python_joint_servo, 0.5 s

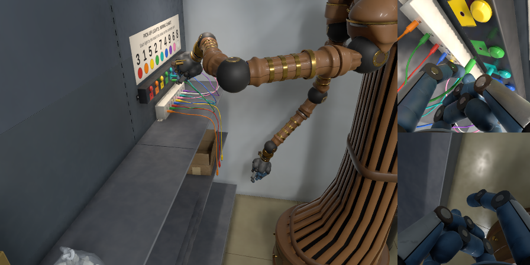R joints 90 28 -135 63 11 -31 -108, 443 -324 381, 30 -2 -95, -82 50 -27, 0, tips 0 28 136, 20 1 179, 0 -24 92, -20 0 178. L joints 29 87 -87 101 54 -63 -93, 837 -52 1166, 61 -32 -72, 79 24 56, 0, tips 0 -28 136, 11 0 178, 0 25 92, -10 0 178. Torso joints 398. Base. Camera 380 1309 1641, 23 -85 -48, -97 -23 -5
right.servo_j([1.568, 0.497, -2.355, 1.093, 0.186, -0.546, -1.881])
right.gripper.move(0.000)
right.move_thumb(0.000, 0.028, 0.136)
right.move_index(0.020, 0.001, 0.179)
right.move_middle(0.000, -0.024, 0.092)
right.move_ring(-0.020, 0.000, 0.178)
left.servo_j([0.499, 1.513, -1.525, 1.761, 0.941, -1.102, -1.615])
left.gripper.move(0.000)
left.move_thumb(0.000, -0.028, 0.136)
left.move_index(0.011, 0.000, 0.178)
left.move_middle(0.000, 0.025, 0.092)
left.move_ring(-0.010, 0.000, 0.178)
torso.move(0.398)
base.move(0.000, 0.000, 0.000)

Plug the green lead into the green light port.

right.move_thumb(0.000, 0.035, 0.122)
right.move_index(0.020, 0.000, 0.179)
right.move_middle(0.000, -0.023, 0.105)
left.servo_j([0.499, 1.508, -1.525, 1.748, 0.932, -1.092, -1.616])
left.move_thumb(0.000, -0.034, 0.124)
left.move_index(-0.004, -0.001, 0.169)
left.move_middle(0.000, 0.024, 0.103)
left.move_ring(0.005, 0.000, 0.168)
